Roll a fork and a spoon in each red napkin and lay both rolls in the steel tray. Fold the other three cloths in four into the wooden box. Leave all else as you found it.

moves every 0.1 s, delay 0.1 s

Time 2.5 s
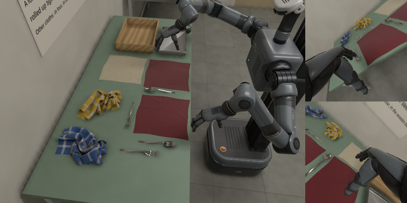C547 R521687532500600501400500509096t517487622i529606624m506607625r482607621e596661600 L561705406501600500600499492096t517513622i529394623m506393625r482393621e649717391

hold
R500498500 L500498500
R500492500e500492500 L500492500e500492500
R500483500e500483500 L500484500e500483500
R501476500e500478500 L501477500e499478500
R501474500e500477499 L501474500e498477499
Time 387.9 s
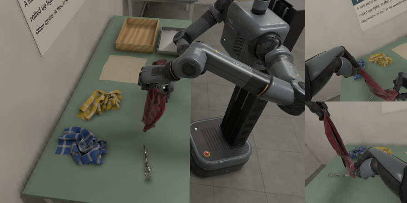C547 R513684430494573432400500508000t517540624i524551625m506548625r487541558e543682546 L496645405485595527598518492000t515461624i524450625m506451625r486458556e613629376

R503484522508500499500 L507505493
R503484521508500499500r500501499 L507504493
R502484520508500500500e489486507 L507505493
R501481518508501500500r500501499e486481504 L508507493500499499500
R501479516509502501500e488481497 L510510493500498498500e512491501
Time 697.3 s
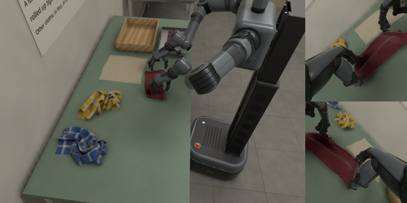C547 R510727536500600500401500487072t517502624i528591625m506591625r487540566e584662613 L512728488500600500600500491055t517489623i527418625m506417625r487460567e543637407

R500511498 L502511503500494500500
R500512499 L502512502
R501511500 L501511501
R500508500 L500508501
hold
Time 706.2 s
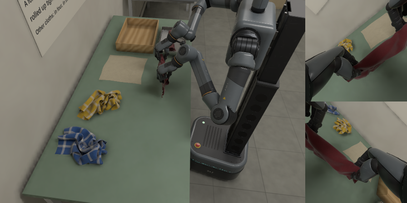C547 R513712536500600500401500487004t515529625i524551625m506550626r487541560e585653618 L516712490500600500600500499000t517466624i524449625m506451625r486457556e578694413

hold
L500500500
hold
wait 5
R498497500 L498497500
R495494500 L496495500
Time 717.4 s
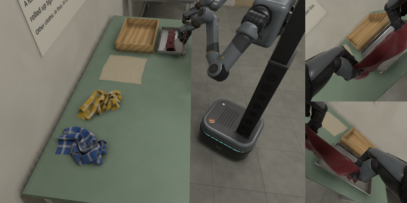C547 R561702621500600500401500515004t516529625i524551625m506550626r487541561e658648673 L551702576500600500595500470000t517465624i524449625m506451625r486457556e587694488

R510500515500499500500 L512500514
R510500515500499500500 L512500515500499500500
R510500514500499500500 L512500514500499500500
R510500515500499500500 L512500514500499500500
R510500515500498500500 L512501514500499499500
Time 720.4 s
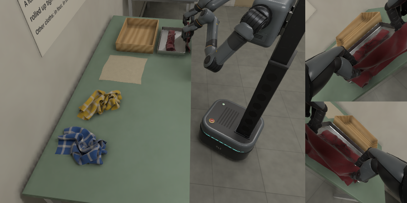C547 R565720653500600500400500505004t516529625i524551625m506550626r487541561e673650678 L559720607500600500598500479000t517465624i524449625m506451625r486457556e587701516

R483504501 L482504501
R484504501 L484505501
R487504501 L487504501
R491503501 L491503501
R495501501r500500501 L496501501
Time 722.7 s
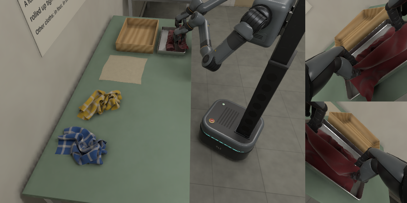C547 R552726654500600500400500505004t516529625i524551625m506550626r487541561e661655673 L546726608500600500598500479000t517465624i524449625m506451625r486457556e584699515

R495507501500500502500 L495507500500500501500e499499498
R496508500500500503500 L496507501501500503500
R498509501500500503500 L498508500501500503500
R498509500500500504500 L498509500500500503500
R498509500501500504500 L498510500500500504500
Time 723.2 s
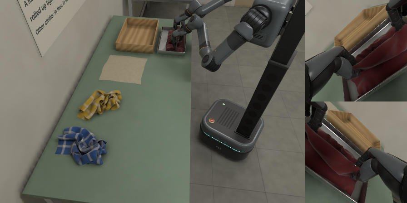C547 R550730654496600500400496505004t516529625i524551625m506550626r487541561e661658672 L544730608497600501598503479000t517465624i524449625m506451625r486457556e584699514

R498509500501501503500 L498509500501500504500
R498507500500501503500 L499508500
R499505500500500502500 L499506500500500502500
hold
R500501500 Lt501490498i499507498m500505498
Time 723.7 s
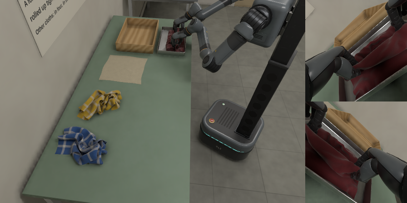C547 R549734654491600501401491506004t516529625i524551625m506550626r487541561e662663671 L543734608491600501597509479000t516465624i524449625m506451625r486457556e585700513

L500500499r500500501
hold
Lt501490497m500505497
hold
Lr500501501
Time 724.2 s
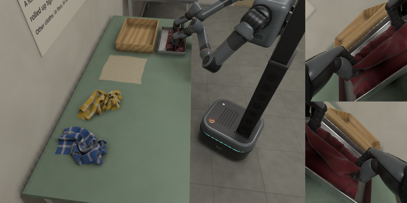C547 R549734654491600501401491506004t516529625i524551625m506550626r487541561e662663671 L543734608491600501597509480000t516465624i524449625m506450626r486457557e585700513

R500500500500500501500
R501500500500500503500 L502500500500500502500
R503500500501500505500 L503500500501500505500
R505501500501500508500 L505501499501500508500
R507502500501500510500 L507501499501500510500
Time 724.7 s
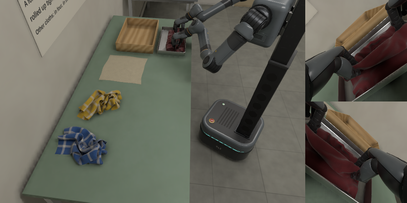C547 R549734654486599502401486506004t516529625i524551625m506550626r487541561e664665671 L543734608486599502597514480000t516465624i524449625m506450626r487458558e585700513

R508501500501500511500 L507501499502500511500
R507501500502500511500t502512497m500495497r500500499 L507502499502500510500
R507502499502500510500t502513497i500495498m500494497r500500498 L507502499501500510500
R506502499501500509500t502514497r500501498 L506501499501500509500
R505501499501500508500t502515496m500493497r500501498 L505501500501500507500
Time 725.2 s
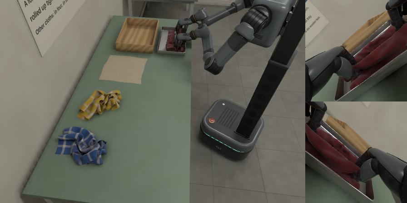C547 R552735654468594504406467505004t516529625i524550625m506550626r487541560e675676668 L546735608467594504592533480000t516465624i524448625m506450626r487458558e587701510

R504501500500500506500t502516496i500494498r500501498 L504501500501500505500
R502500500500500503500 L502500500500500503500t502489497
Rr500500498 Li499508497r500499499
L500500500
hold
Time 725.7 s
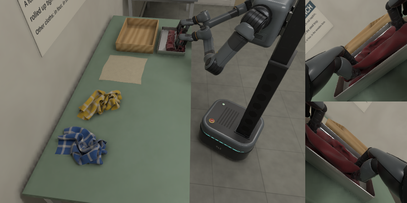C547 R553735654461592505408461504004t515529625i524550625m506550626r486542556e681683665 L547735608461592505590539481000t516465624i524449625m506450626r486457557e588702510

hold
Rt502514497i500497499m500496497r500500501 Lt501491497i500505498m500503497r500501501
R500500500500500499500t502506498i501507501m500507499r500499505 L500500500500500498500t501499499i500495501m500494499r500502504e496498499
R500500500500500498500t502497498i501515500m500515499r500498508e495491506 L499499500t501507500i501487500m500485500r500501505
R499499500500500497500t501494499i502516499m500516499r500500507e494490507 L499499500500500498500t501509500i501486500m500484500r500501506
R499499501500500497500t500492500i501513499m500513500r500499505e495492505 L499499500500500497500t500509500i501488499r500501505
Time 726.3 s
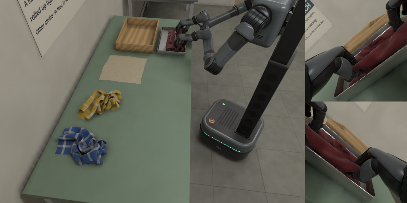C547 R553735654463593505407463505018t517528623i525563625m506563625r487541564e679680667 L547735608464593505591537481016t517470624i525438625m506437625r487459563e587701510

R499499500499500498500i501506500m500506500r500499503e496493504 L500499500i501495499r500501504
R500499500499500498500e496493503 L500498500499501498500t500502500
R500499500500500497500 L499499500499501498500
R499499500 L499499500500500497500
R499499500500500498500 Lt500499500
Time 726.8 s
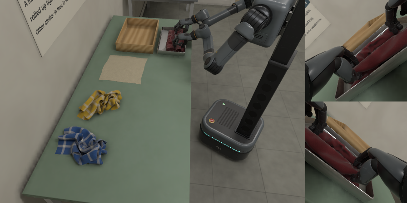C547 R553734654467594504406467505028t517524623i526569625m506569625r487540567e677677668 L547734608468595504593532480025t517474624i525433624m506433625r487460566e587701510

R499499500499500498500 L499499500500500498500
R500499500499500497500 L499499500499500498500
L500499500499500498500
L500499500500500499500
hold
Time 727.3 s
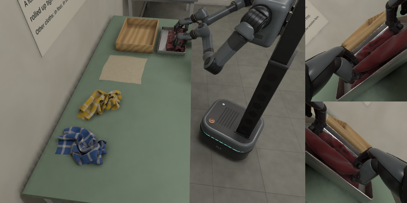C547 R553734654471596503405470505029t517524623i526569625m506569625r487540567e675674669 L547734608471596504594529480024t517473624i525433624m506433625r487460566e587701510

L500500500
hold
hold
R500499502500500499500 L500499498500500499500
R500499504500500498500 L500499495500500498500
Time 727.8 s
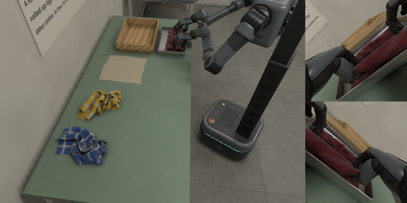C547 R553734654471596503405471505029t517524623i526569625m506569625r487540567e675674669 L547734608471596504594529480024t517473624i525433624m506433625r487460566e587701510

R500498506500500497500 L499499492500500497500
R500498508500500496500 L499498490499500496500
R500497509499500496500 L499498489499500496500
R501497510499500496500 L499498489499500496500
R501496509500500497500 L499496490
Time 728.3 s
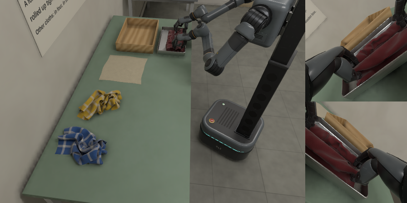C547 R553733659477597502403477505029t517524623i526569625m506569625r487540567e672667672 L547733602478598503595522480024t517473624i525433624m506433625r487460566e587700505

R501495508 L499495490500500499500
R501494508 L499494491
R501494508 L499494491
R501494507 L500494492
R501493506 L500493492
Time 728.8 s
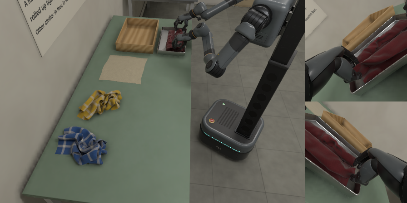C547 R554730663479598503402479505028t517524623i526569625m506569625r487540567e673664674 L546731598479598503596521480024t517473624i525433624m506433625r487460566e587699502

R500491504 L500491494
R500490503 L500491495
R500490502 L500490496
R501490503 L500490496
R501489503 L500489497
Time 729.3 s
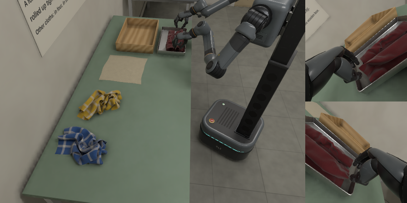C547 R554726665479598503402479505028t517524623i526569625m506569625r487540567e673660675 L546726595479598503596521480024t517473624i525433624m506433625r487460566e587699499

R501489502 L500490497
R500490502 L500489497e495497499
R500490503 L500490496
R500492502 L500492497
R500494501 L500495498
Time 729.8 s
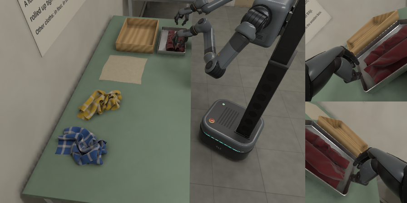C547 R554720666479598503402478505028t517524623i526569625m506569625r487540567e674656677 L546720593479598503596521480024t517473624i525433624m506433625r487460566e586698498

R501497500 L500497499
hold
hold
hold
L497500503500500499500t500495500i500504500m500506500
L494501505499500497500
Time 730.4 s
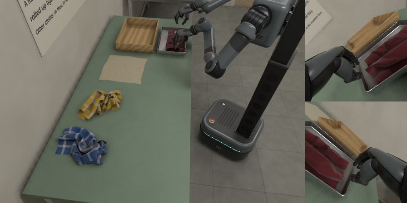C547 R554719666479598503402479505028t517524623i526569625m506569625r487540567e674655677 L546719593480598503596521480024t517473624i525433624m506433625r487460566e586697498

L491503508499501495500t500495500i500504500m500506500
L489505510500501495500t500496500i500504500m500506500
L489505511500501495500t500496500i500504500m500506500
L490507510500501494500t500496500i500505500m500506499
L491508510499500494500t500495500i500505500m500506499
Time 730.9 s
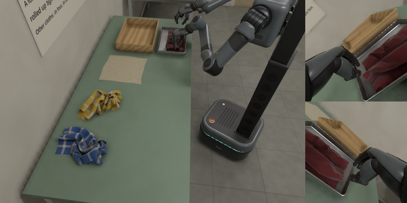C547 R554719666479598503402479505028t517524623i526569625m506569625r487540567e674655677 L541722598490599502597510478006t517465624i525441625m506444625r487460566e583697504

L491509510499500495500t500495500i500505500
L492510510499500495500t500495500i500505500m500503500
L494511509499500495500m500499500
L496509507500500497500t500496498i500502499m500502499
L497507505500500498500t501492497i500504498m500505498r500500497
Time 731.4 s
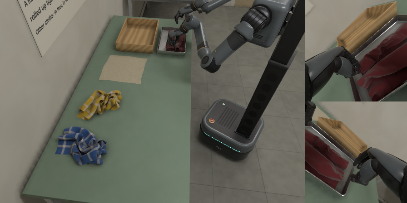C547 R554719666479598503402479505028t517524623i526569625m506569625r487540567e674655677 L537728603499600500598501478000t517459624i524446625m506448624r487460566e582697510

Lt501490496i500505498m500506498
L499501501t500497500i500502500m500501500r500500497
Lr500500497
hold
Lr500499498
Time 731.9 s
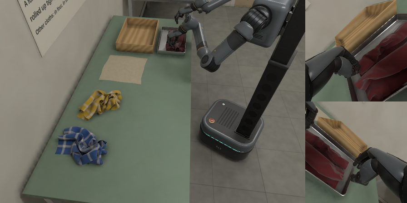C547 R554719666479598503402479505028t517524623i526569625m506569625r487540567e674655677 L537729604500600500598500478000t517458624i524447625m506450624r487460562e582698511

L502501500
L503502499r500499500
L504504499r500500501
L506505499
L507504500e500500498
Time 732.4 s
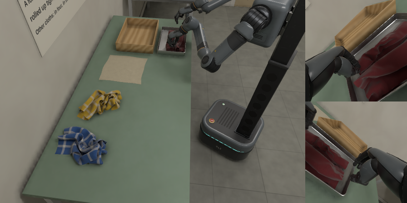C547 R554719666479598503402479505028t517524623i526569625m506569625r487540567e674655677 L538730603500600500598500478000t517458624i524446625m506449624r487459562e583698510

L508502500
L508500499t501495498i500503499m500503499
L509500499t501491497i500505498m500505498r500500499
L509500499t501490496i500506498m500506498r500499497
L508500499m500505498
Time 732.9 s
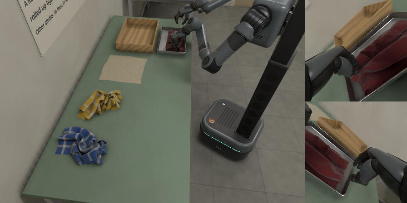C547 R554719666479598503402479505028t517524623i526569625m506569625r487540567e674655677 L543731603500600500598500478000t517457623i524447625m506451624r487459560e584699509

L508501499r500499497
L509501499r500499498
L509501499r500499498
L508501499
L508502499
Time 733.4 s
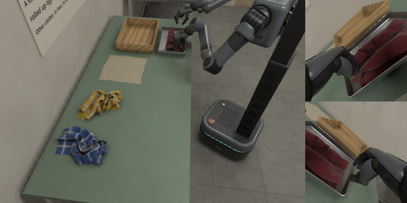C547 R554719666479598503402479505028t517524623i526569625m506569625r487540567e674655677 L547731603500600500598500478000t517457623i524447625m506451624r486457557e585700509

L508502499
L507501500
L505501500
hold
hold
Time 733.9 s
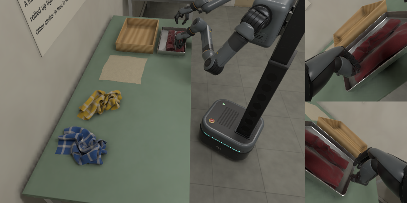C547 R554719666479598503402479505028t517524623i526569625m506569625r487540567e674655677 L550732603500600500598500478000t517457623i524447625m506451624r486457557e587701508

hold
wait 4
R496500499500499498500t500505500i499495500m500495500 L499496500
R492501497499499496500e483490499 L498493500
R486502495499498494500t500505500i499494500m500495500e476487497 L495491501
R483504493499497493500t500504500i499494500m500495500e472485495 L492490501
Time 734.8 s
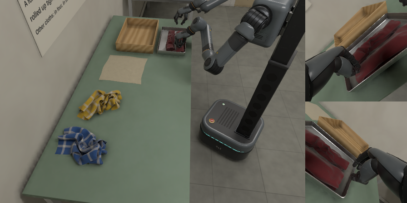C547 R551720665484599501401484504019t517529623i525564625m506564625r487540567e668652677 L549729603500600500598500478000t517457623i524447625m506451624r486457557e586700509

R482504492499497494500t500504500i499494500m500495500e472488493 L489491502
R484504492500497495500t500504500i499494500m500495500e475492492 L487493502500501500500t501494499i500503499m500501499r500500499
R486504493500497495500t500504500i499494500m500495500e476497491 L485495504t500498499i500502499m500500499r500501501
R486504493500498496500t500504500i499494500m500495500e479498491 L483497505500501500500t500498499r500501503
R486505492500498496500t500504500i500495499m500494499 L480499505500502500500t500497499r500501504
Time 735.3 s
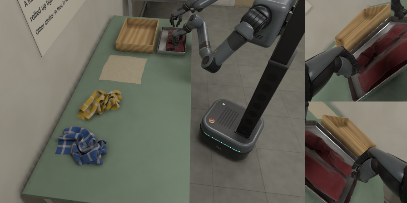C547 R543722661494600500400494498004t517535623i524555625m506556625r487540567e655648672 L542726605500600500597500477000t517458623i524447625m506450624r487458558e582698511

R486506492500497496500t500504500m500495500 L479501504m500501500r500501503
R485507492500497497500t500504500 L480501504500501500500
R487509493501498497500t500505500 L481503504e493493503
R488509494t500502500 L481505504r500500501
R488510495t500504498i500497499m500497498r500500499 L482507504
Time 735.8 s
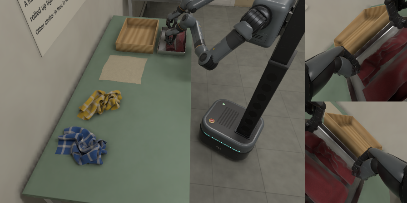C547 R536727657500600500400500494000t517540624i524552624m506552625r487540567e644649665 L531728607500600499597500475000t517458623i524447625m506450624r487459561e578695514

R491510496500500500500t501508497i500495499m500496498r500500497 L486506503
R494507497t501510496i499494498m500495497 L490505502
R497503499t501507498i500495499m500496499r500500497
Rt501509497i500495498m500496498r500500497
Rr500500497
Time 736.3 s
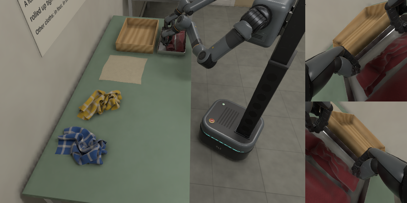C547 R533730656500600500400500494000t516541623i524551625m506549624r487540562e641651662 L526730608500600500597500475000t517458623i524447625m506450624r487459561e577694515

R500500500r500500497 L500500500
R500501500t501505499i500497499m500499500r500500497
R500503500t501502499i500498499m500501500r500501498 L500503500
R500504500m500499500r500502500 L500504500
Rt501506498i500496499m500497499 L500503500
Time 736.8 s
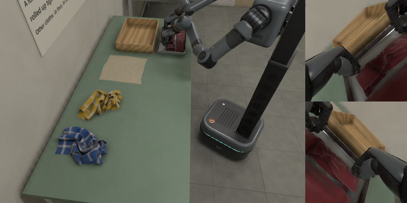C547 R533731656500600500400500494000t517540623i524551624m506550624r487541559e641652662 L526731608500600500597500475000t517458623i524447625m506450624r487459561e578695515

Rt501510497i500494498m500495498r500501500 L500501500
Rm500496498r500501498
Lt501495498i500503499m500503499
R500501500 Lt501491497i500505498m500505498r500500499
R500503500r500500499 L500502500t501490496i500506498m500506497r500499497
